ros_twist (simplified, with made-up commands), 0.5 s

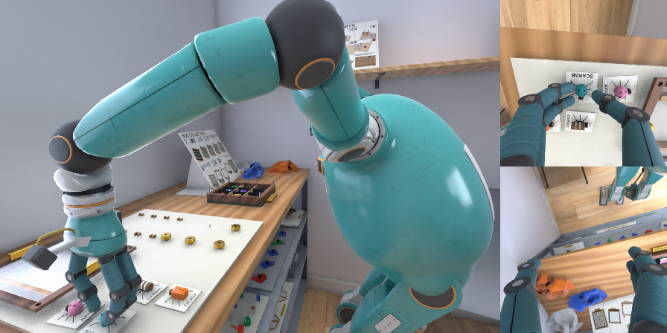R 291 -358 245, 0 0 -100, 0 100 0, 126, tips 0 -75 146, 12 74 147, -12 74 147. L 317 659 40, 2 1 -100, 98 20 2, 24, tips 0 20 145, 12 -21 146, -12 -20 146. Base. Camera -43 822 299, 51 -84 -17, -86 -52 -3

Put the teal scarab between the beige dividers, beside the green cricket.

right_twist: {linear: {x: 0.000, y: 0.000, z: 0.000}, angular: {x: 0.00, y: 0.00, z: 0.00}}
right_gripper: {position: 0.126}
right_thumb: {thumb_x: 0.000, thumb_y: 0.000, thumb_z: 0.000}
right_index: {index_x: 0.000, index_y: 0.000, index_z: 0.000}
right_middle: {middle_x: 0.000, middle_y: 0.000, middle_z: 0.000}
left_twist: {linear: {x: 0.000, y: 0.000, z: -0.020}, angular: {x: 0.00, y: 0.00, z: 0.00}}
left_gripper: {position: 0.023}
left_thumb: {thumb_x: 0.000, thumb_y: 0.002, thumb_z: 0.002}
left_index: {index_x: 0.000, index_y: 0.001, index_z: 0.003}
left_middle: {middle_x: 0.000, middle_y: 0.000, middle_z: 0.003}
cmd_vel: {linear: {x: 0.000, y: 0.000}, angular: {z: 0.000}}
